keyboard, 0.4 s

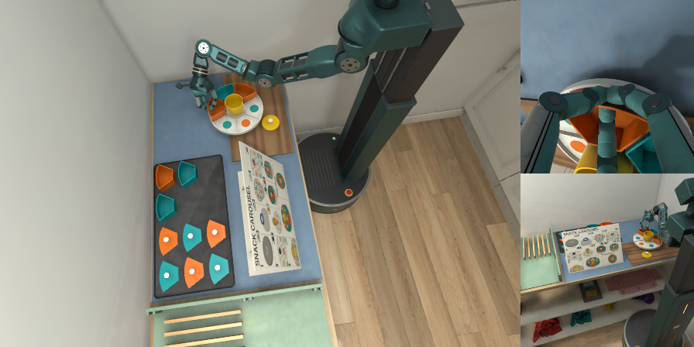R -295 1043 731, 4 96 -28, 47 23 85, 0, tips 0 -8 151, 6 3 151, -9 5 152. Base. Camera 1117, -6 93 37, 100 6 0

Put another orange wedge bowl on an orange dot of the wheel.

> d4 w30 e15 z4
